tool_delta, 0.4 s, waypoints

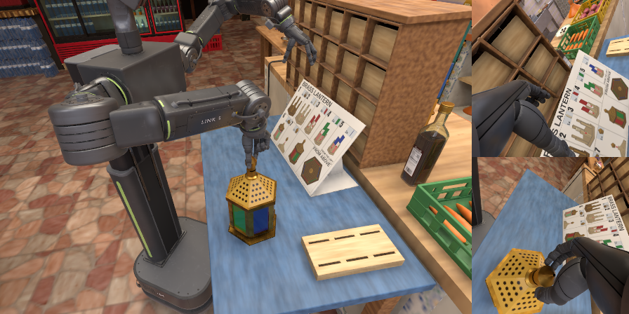R 15 424 548, -5 97 -23, 23 24 94, 36, tips 12 15 105, 20 63 105, 5 63 105, -8 34 53, -18 34 48. L 205 297 946, 0 100 0, -92 0 40, 81, tips 13 10 103, 18 -89 104, 3 -90 105, -11 -90 102, -24 -88 86. Base. Camera 683, -4 60 80, 100 6 0

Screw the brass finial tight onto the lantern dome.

R501502499499480414499t500499500i500500500m500500500r500500502l501499502 L499500500500500500500 B500500500
